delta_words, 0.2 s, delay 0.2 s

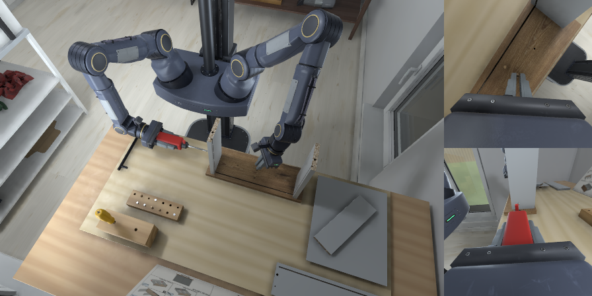R -213 913 568, 94 17 -30, -30 -2 -96, 42. L 132 917 460, -32 94 -6, -20 0 98, 7. Base. Camera 988, -1 86 51, 100 2 0

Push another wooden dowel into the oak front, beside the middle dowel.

R up 1 tipaway 0 close 10 L down 3 tipaway 0 close 7 B500500500
